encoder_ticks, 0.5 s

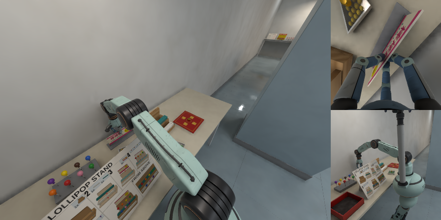R joints 3 61 52 0 63 -2, 664 -36 83, -3 0 -100, 100 -2 -3, 0, tips 0 -10 147, 6 4 146, -5 4 147. Torso joints 317. Base. Camera 26 146 760, 52 -58 -63, -75 -67 0
2082,2747,2642,2048,2769,2028,0,0,-10,147,6,4,146,-5,4,147,317,0,0,2048

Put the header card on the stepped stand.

2089,2707,2653,2049,2799,2020,3,0,4,139,-9,-5,135,12,-7,135,317,0,0,2048
